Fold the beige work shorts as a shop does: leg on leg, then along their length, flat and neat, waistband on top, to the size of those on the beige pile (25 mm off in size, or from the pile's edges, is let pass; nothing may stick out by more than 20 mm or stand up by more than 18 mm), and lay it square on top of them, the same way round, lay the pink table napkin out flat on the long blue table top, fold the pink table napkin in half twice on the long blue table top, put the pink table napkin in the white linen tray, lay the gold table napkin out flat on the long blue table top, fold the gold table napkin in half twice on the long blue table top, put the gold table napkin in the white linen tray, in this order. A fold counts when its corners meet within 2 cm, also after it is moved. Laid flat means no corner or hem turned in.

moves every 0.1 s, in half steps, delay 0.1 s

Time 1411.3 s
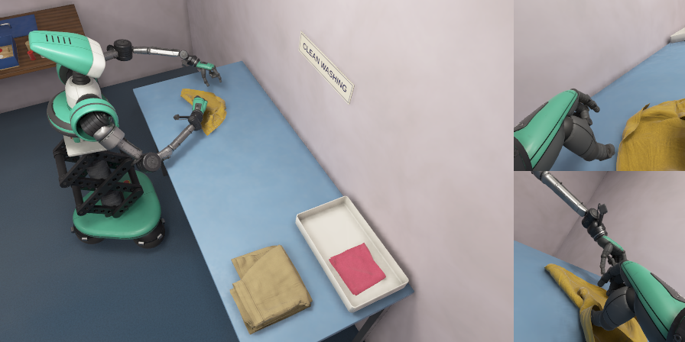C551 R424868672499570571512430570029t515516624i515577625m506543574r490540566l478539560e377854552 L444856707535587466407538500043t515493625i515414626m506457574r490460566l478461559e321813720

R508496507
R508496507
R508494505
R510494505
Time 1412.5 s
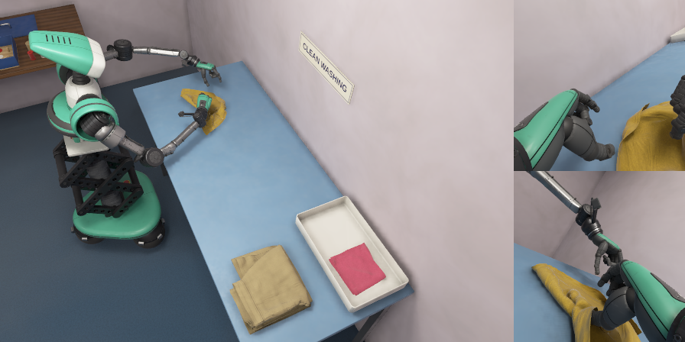C551 R430866676499570571512430570029t515516624i515577625m506543574r490540566l478539560e380852559 L444856707535587466407538500043t515493625i515414626m506457574r490460566l478461559e321813720

R510496505
R510496505
R508498505
R508498505
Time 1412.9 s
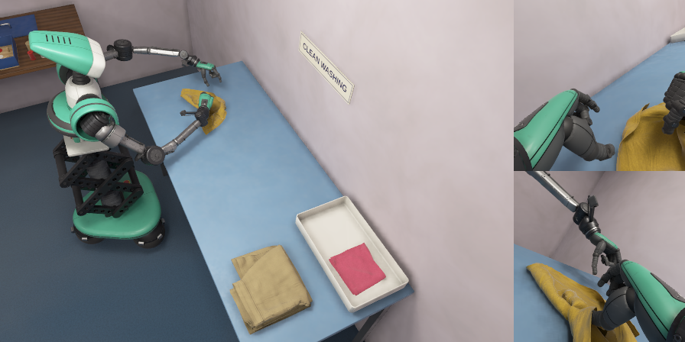C551 R432866677499570571512430570029t515516624i515577625m506543574r490540566l478539560e381851561 L444856707535587466407538500043t515493625i515414626m506457574r490460566l478461559e321813720

R508498503
R508498501
R506498502
hold
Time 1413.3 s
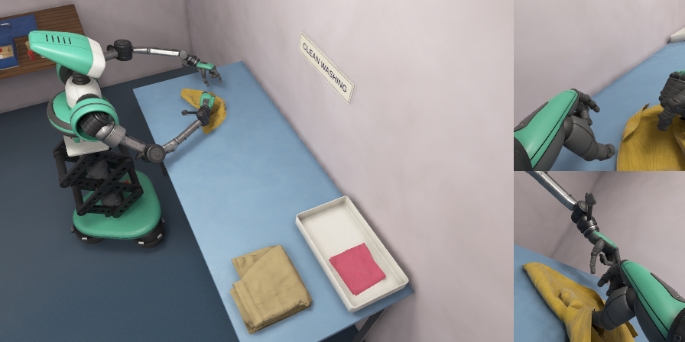C551 R434865678499570571512430570029t515516624i515577625m506543574r490540566l478539560e381850563 L444856707535587466407538500043t515493625i515414626m506457574r490460566l478461559e321813720

hold
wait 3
R498498500502500500500
R498496498504500500500 L502498498
R496494498506498500500 L504498496
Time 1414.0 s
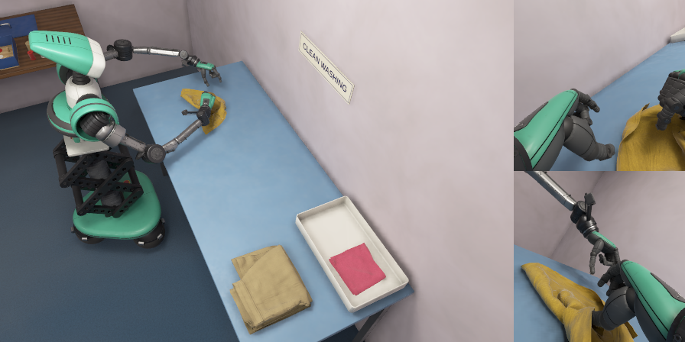C551 R434865678499570572512429569029t515516624i515577625m506543574r490540566l478539560e381850563 L444856707535587466407538500043t515493625i515414626m506457574r490460566l478461559e321813720

R494492498508498499500 L506500494
R492492499510498497500 L506500494500502500500
R490492497508498497500 L506500494
R492490495508498499500 L504498494
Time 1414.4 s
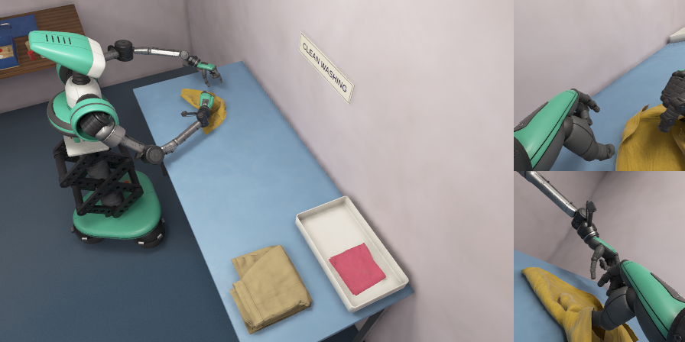C551 R433864678498566575510425565029t515516624i515577625m506543574r490540566l478539560e379852563 L445856706535587466407538501043t515493625i515414626m506457574r490460566l478461559e323814719

R492490495508498499500 L504498494
R492494497508498499500 L506498494
R492492497506500498500 L506500494
R492492497506500500500 L503500492
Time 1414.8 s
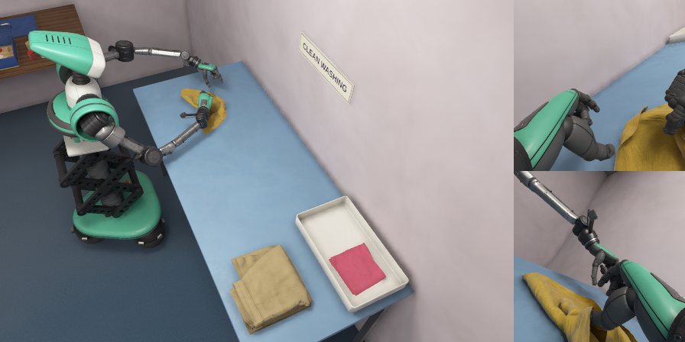C551 R431862677498562579509422561029t515516624i515577625m506543574r490540566l478539560e377854563 L446856705535587466407537501043t515493625i515414626m506457574r490460566l478461559e324814718

R492492495506498500500 L503500492500498500500
R490494495506498500500 L503498492
R490492497506498498500e495504492 L504500494498496500500
R492492497506498498500 L504502494500496500500
